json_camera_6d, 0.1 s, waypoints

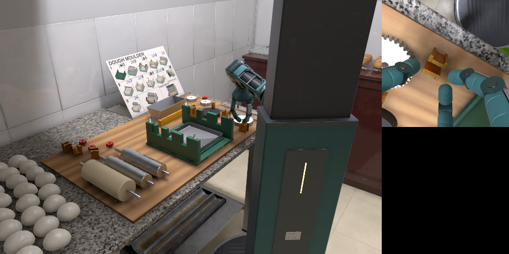R 221 -34 1340, 2 89 46, -63 37 -68, 30, tips 0 -44 153, 11 7 153, -11 6 152. Base. Camera 644, -1 -90 -44
{"arm": {"position": [0.221, -0.034, 1.340], "rotation": [0.775, 0.273, -0.570, -0.632, 0.368, -0.682], "gripper": 0.030, "thumb": [0.000, -0.044, 0.153], "index": [0.011, 0.007, 0.153], "middle": [-0.011, 0.006, 0.152]}, "base": [0.000, 0.000, 0.000]}

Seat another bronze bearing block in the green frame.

{"arm": {"position": [0.221, -0.003, 1.355], "rotation": [0.775, 0.273, -0.570, -0.632, 0.368, -0.682], "gripper": 0.029, "thumb": [0.000, -0.044, 0.153], "index": [0.011, 0.006, 0.152], "middle": [-0.011, 0.006, 0.152]}, "base": [0.001, 0.000, 0.000]}
